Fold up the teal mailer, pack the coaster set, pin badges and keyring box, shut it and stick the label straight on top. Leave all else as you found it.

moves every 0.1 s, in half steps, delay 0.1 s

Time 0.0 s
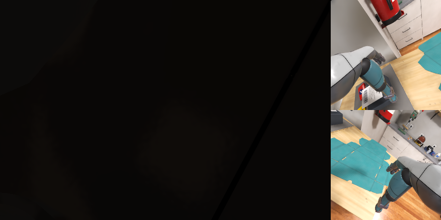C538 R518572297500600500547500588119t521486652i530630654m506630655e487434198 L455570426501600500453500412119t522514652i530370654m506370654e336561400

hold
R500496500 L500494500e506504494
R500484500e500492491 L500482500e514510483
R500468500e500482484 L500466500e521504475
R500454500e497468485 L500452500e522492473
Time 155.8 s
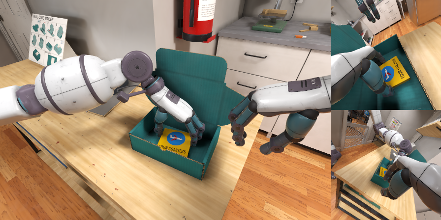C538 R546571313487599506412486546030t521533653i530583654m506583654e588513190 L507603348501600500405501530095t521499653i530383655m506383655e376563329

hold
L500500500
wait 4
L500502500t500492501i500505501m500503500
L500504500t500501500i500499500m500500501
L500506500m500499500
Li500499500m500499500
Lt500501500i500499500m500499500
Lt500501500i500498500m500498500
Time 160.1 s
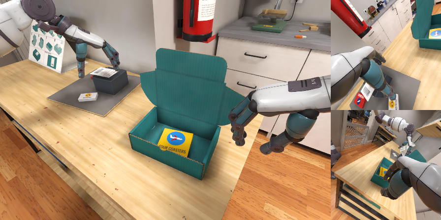C538 R546571313487599506412486546030t521533653i530583654m506583654e588513190 L433571411501600498414500449114t521509653i530375655m506375655e323539331

L445498620504444501500
L445500620502444501500
L443502620503442503500
L443500620503442503500
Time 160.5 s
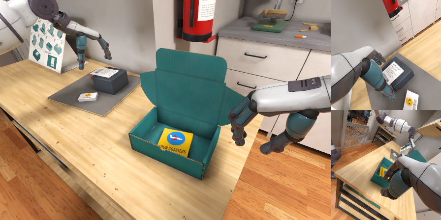C538 R546571313487599506412486546030t521533653i530583654m506583654e588513190 L421571436502600498441500420114t521509653i530375655m506375655e328538334

L443500620505444503500
L453500605504450501500
L463500581502462501500
L478500548503476503500
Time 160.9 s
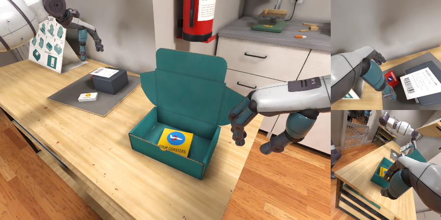C538 R546571313487599506412486546030t521533653i530583654m506583654e588513190 L409571460502600498476499403114t521509653i530375655m506375655e340536341

L493498521
R499500498
hold
L500502500
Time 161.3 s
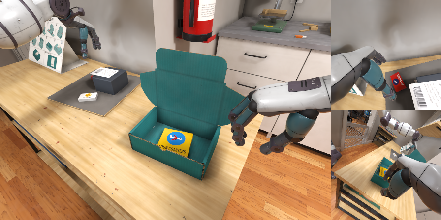C538 R546571313487599506412486546030t521533653i530583654m506583654e588513190 L406571467501600499486499401114t521509653i530375655m506375655e344535344

L501514502t500497500i500503500m500503500
L501532502502500501500t500497501i500502501m500501500
L501560502t500488502i500507501m500504500
L499584502501498502500t500499500i500501500m500502500e507522490
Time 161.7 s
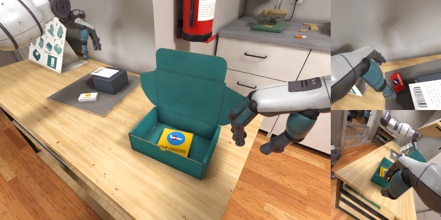C538 R546571313487599506412486546030t521533653i530583654m506583654e588513190 L406574467500600500486500401110t521507654i530377655m506377655e344536343

L501592502t500494501i500504500m500503500e509522489
L501584502t501487501i500504500m500505500
L500572500t501475502i500510501m500508500
L500560500i500508500
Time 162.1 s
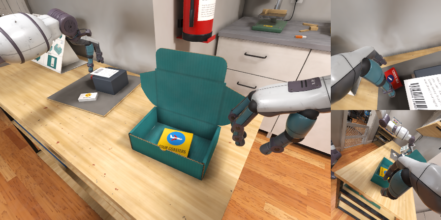C538 R546571313487599506412486546030t521533653i530583654m506583654e588513190 L406591468499600500487500401094t521498656i530387658m506380655e346541341

L500544500t500518497i500481496m500495500
L500528500t499525497i500479496
L499526498t500522497i501481496m500494500
L500520500t500511498i501494498m500498500
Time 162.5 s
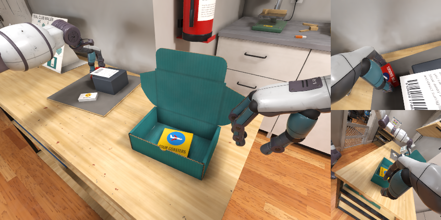C538 R546570312487599506412486546030t521533653i530583654m506583654e588513190 L406599468500600500487500401096t521497655i529381657m506380655e349543340

Lt500503499i500501499
hold
hold
hold
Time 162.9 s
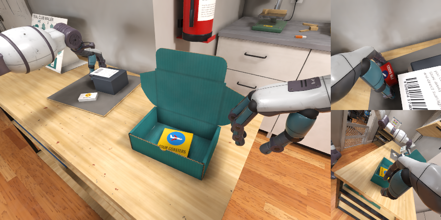C538 R546571313487599506412486546030t521533653i530583654m506583654e588513190 L406602468500600500487500401108t521506653i530378655m506378655e349544340

Lt500498500i500501500m500502500
Lt500495500i500505500m500505500
Lt500492500i500508500m500508500
Lt500490500i500510500m500510500
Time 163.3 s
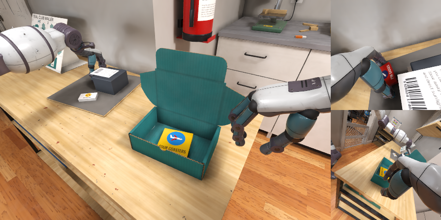C538 R546571313487599506412486546030t521533653i530583654m506583654e588513190 L406602468500600501487500401103t521504653i530381655m506380655e349544340

L500500500t500489500i500510500m500510500
Lt500493501i500504501m500502500
Lt500501500i501500500m500501500
Lt500494500i500504500m500503500
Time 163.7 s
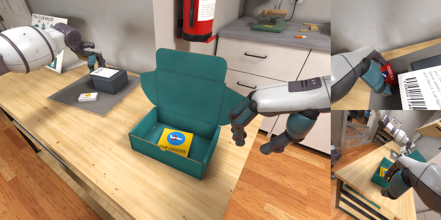C538 R546571313487599506412486546030t521533653i530583654m506583654e588513190 L406602468500600501487500401083t521494654i530391655m506390655e349544340

Lt501483499i500512499m500507499
Lt501472498i499518499m500510499
Lt501473498
Lt501475498i500517499m500510499
Lt501480499i500514500m500508499
L500502500t500484500i500511500m500507500
Lt500487500i500509500m500506500
Lt500488500i500508500m500505500
L500496500t500489500
L500472500t500488500
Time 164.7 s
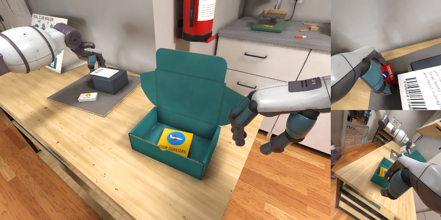C538 R546571313487599506412486546030t521533653i530583654m506583654e588513190 L406602468499600501487500401080t521492653i530393655m506392655e349544340

L500442500t500487500
L500406500
L500390494500502500500t500486500i500509500
L509390481500508500500
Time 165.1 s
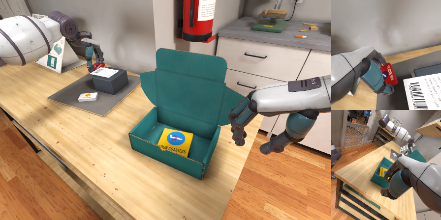C538 R546571313487599506412486546030t521533653i530583654m506583654e588513190 L406588468500600501487501401080t521492653i530393655m506392655e346541341

L518410462498516501500e463476500
L532444431498530501500e451488487
L542472405498542501500
L551492386498548499500
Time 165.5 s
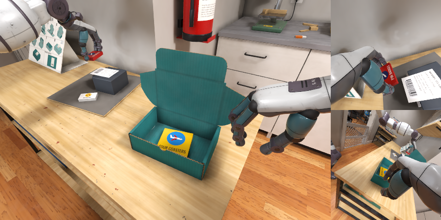C538 R546571313487599506412486546030t521533653i530583654m506583654e588513190 L411572457499600502472501404080t521492653i530393655m506392655e338537341

L555498378498552499500
L558500375496554499500
L559502377496554499500
L559502377496552499500
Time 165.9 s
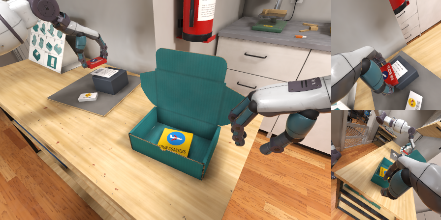C538 R546571313487599506412486546030t521533653i530583654m506583654e588513190 L422571432499600502439501421080t521492653i530393655m506392655e327539333

L557502378496552499500
L556500376496554499500
L558502375496554499500
L559502377496554499500
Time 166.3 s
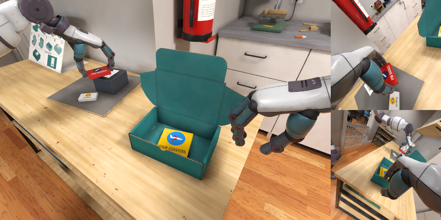C538 R546571313487599506412486546030t521533653i530583654m506583654e588513190 L434571406499600502414500449080t521492653i530393655m506392655e321539329

L559502377496552499500
L559502377496552499500
L562504381496550499500
L569504391498546501500
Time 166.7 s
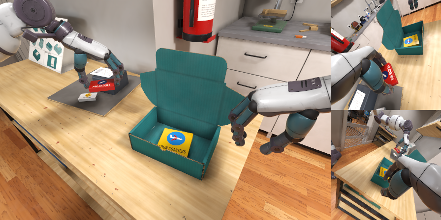C538 R546571313487599506412486546030t521533653i530583654m506583654e588513190 L446571381500600502401500483080t521492653i530393655m506392655e321541328

L580506400498542501500
L591508412496536501500
L600510422496530499500
L610512433498524499500
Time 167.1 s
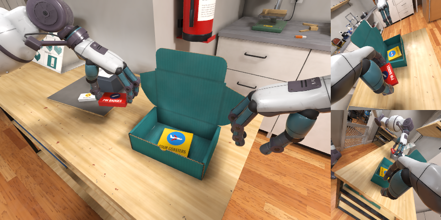C538 R546571313487599506412486546030t521533653i530583654m506583654e588513190 L462572361499600501401499512080t521492653i530393655m506392655e332546331

L617514444498520501500
L623514451500516500500
L618514454500514500500
L597512462499510498500
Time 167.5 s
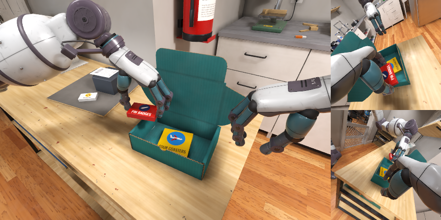C538 R546571313487599506412486546030t521533653i530583654m506583654e588513190 L487575349499600500403499525080t521492653i530393655m506392655e355553335

L568506475499508498500
L534504486
hold
hold
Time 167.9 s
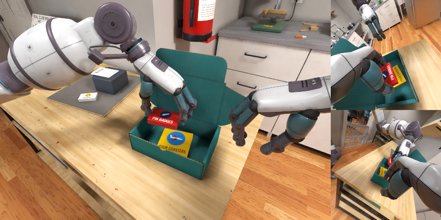C538 R546571313487599506412486546030t521533653i530583654m506583654e588513190 L499576344499600500405499530080t521492653i530393655m506392655e370555336

hold
L515508502
L530520504
L537538504
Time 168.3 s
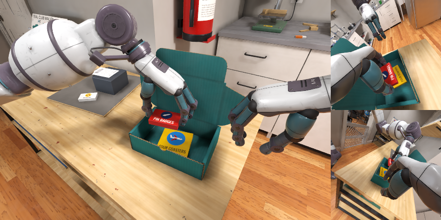C538 R546571313487599506412486546030t521533653i530583654m506583654e588513190 L500577344500600500405500530080t521492653i530393655m506392655e371555335

L532552503501500498500
L517568501
L506572498
L499564498
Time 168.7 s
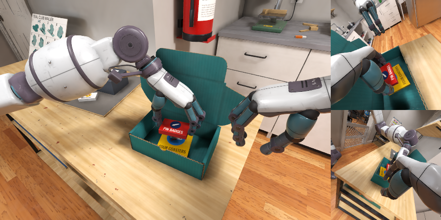C538 R546571313487599506412486546030t521533653i530583654m506583654e588513190 L506589345500600500405500530080t521492653i530393655m506392655e375559333

L500550500
L501532502
L500520500
hold
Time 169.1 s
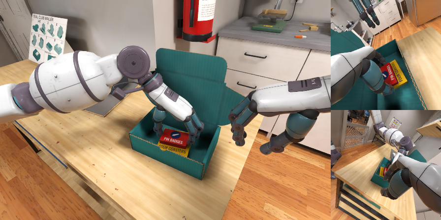C538 R546571313487599506412486546030t521533653i530583654m506583654e588513190 L507599345501600500405501530080t521492653i530393655m506392655e375562330

L498504499t501485500m500506499
hold
hold
L500500500
hold
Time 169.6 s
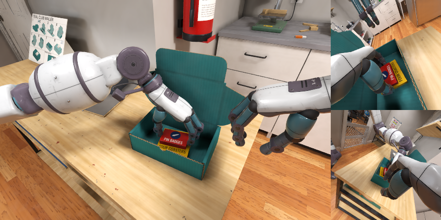C538 R546571313487599506412486546030t521533653i530583654m506583654e588513190 L506599345501600501405501530080t521492653i530393655m506392654e374562329

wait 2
Lt501488500i500508500m500505500
L500502500t500495500i500503500m500502500
L500504500t500501500i500499500m500499500
hold
Li500499500m500499500
Lt500501500i500499500m500499500
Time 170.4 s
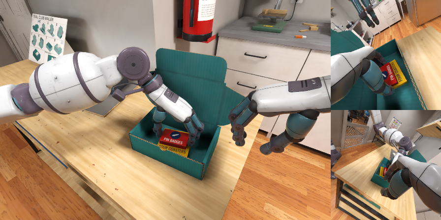C538 R546571313487599506412486546030t521533653i530583654m506583654e588513190 L506599345501600501405501530084t521495653i530391655m506391654e374562329

Lt500502500i500498500m500497500
Lt500506500i500493500m500493500
Lt500507500i500492500m500490500
Lt500505500m500494500
Li500498500m500498500
hold
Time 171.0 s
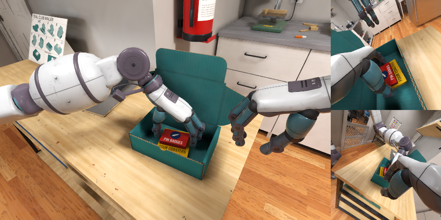C538 R546571313487599506412486546030t521533653i530583654m506583654e588513190 L506599345501600501405501530099t521502653i530383655m505382654e374562329

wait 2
L500498500
L498474501
L498444501
L491412498
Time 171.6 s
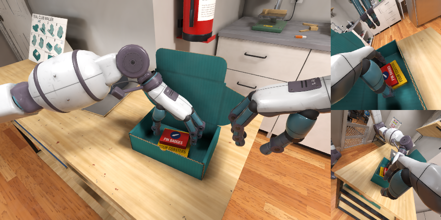C538 R546571313487599506412486546030t521533653i530583654m506583654e588513190 L506596345501600501405501530099t521502653i530383655m505382654e374562330

L478400496
L448412507
L414442520
L389466534
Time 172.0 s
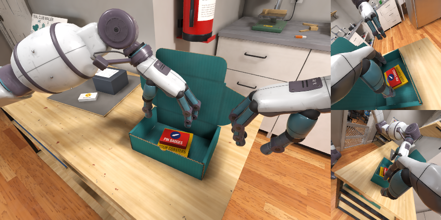C538 R546571312487599506412486546030t521533653i530583654m506583654e588513190 L499578346501600501405501530099t521502653i530383655m505382654e371556335

L377478541
L374484548496498501500
L376486554497496503500
L381490559499494502500
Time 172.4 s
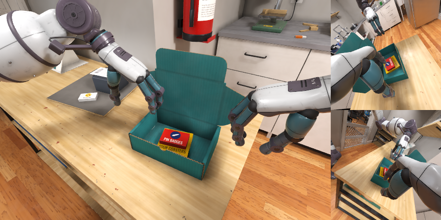C538 R546571313487599506412486546030t521533653i530583654m506583654e588513190 L474572355502600501404501529099t521502653i530383655m505382654e349551335

L386492566499492502500
L390494575498488501500
L397496583500484500500
L402500588501480502500
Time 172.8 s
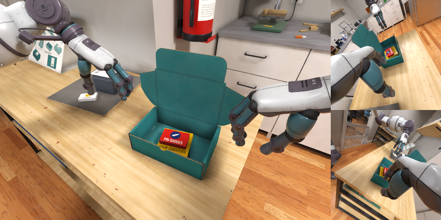C538 R546571313487599506412486546030t521533653i530583654m506583654e588513190 L451571369501600500402501522099t521502653i530383655m505382654e329543331

L406500595499478502500
L408500599501478502500
L409498598500476500500
L409498598500476500500
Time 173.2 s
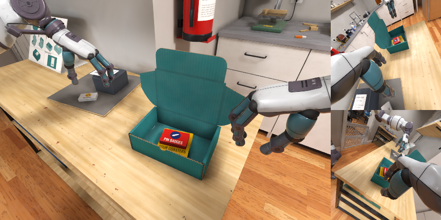C538 R546571313487599506412486546030t521533653i530583654m506583654e588513190 L431571389501600500400501507099t521502653i530383655m505382654e318536329

L411500596501476502500
L423502582502480501500
L443500562502486501500
L468500534502492501500
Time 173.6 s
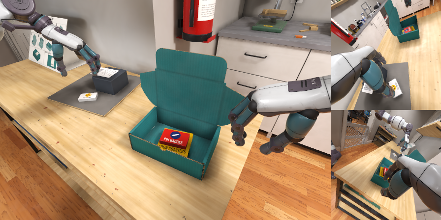C538 R546571313487599506412486546030t521533653i530583654m506583654e588513190 L414571408501600500400501491099t521502653i530383655m505382654e312532328

L489500513
hold
hold
L500520500500498500500i500501500m500501500
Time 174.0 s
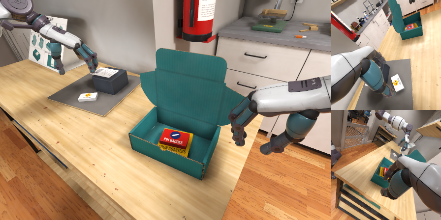C538 R546571313487599506412486546030t521533653i530583654m506583654e588513190 L411571411501600500401501489099t521502653i530383655m505382654e312531328

L496544501498496501500t500498500
L496572501499496502500t501494501i500504501m500502500
L496584501t500499500i500501500m500501500
L498590501i500499500
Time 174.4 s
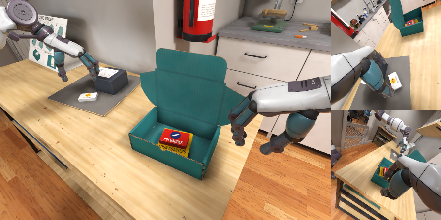C538 R546571313487599506412486546030t521533653i530583654m506583654e588513190 L410581411500600500401500486094t521499654i530385655m505383654e312534326

L500582500
L500568500e506518490
L499554498
L500536500
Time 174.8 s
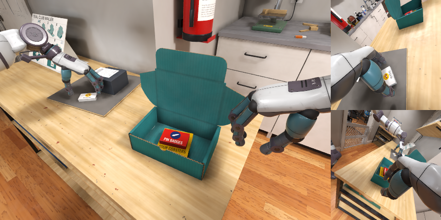C538 R546571313487599506412486546030t521533653i530583654m506583654e588513190 L410597411500600500401500486097t521500653i530383655m505384654e314539324

L502522499
L500510500
hold
hold
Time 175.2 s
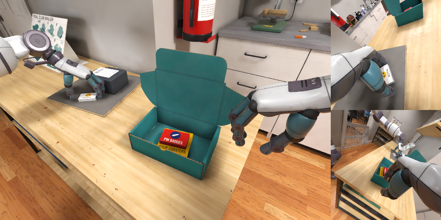C538 R546571313487599506412486546030t521533653i530583654m506583654e588513190 L410602411500600500401500486097t521500653i530383655m505384654e315541323

hold
Lt500498500i500502500m500504500
Lt500494500i500506500m500507500
Lt500491500i500509500m500510500
Lt500489500i500510500m500511500
Lt500491500i500509500m500505500
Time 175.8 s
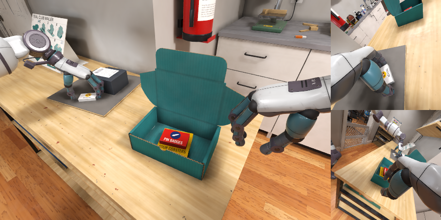C538 R546571313487599506412486546030t521533653i530583654m506583654e588513190 L410602411500600500401500486085t521495653i530389655m506390654e315541323

Lt500497500i500504500m500505500
Lt500502500i500499500m500501500
Lt500492500i500505500m500504500
Lt501480498i500512499m500506499
Lt502472497i500517499m500509499
Lt501475497i500515498
Lt501477497i500516498m501511498
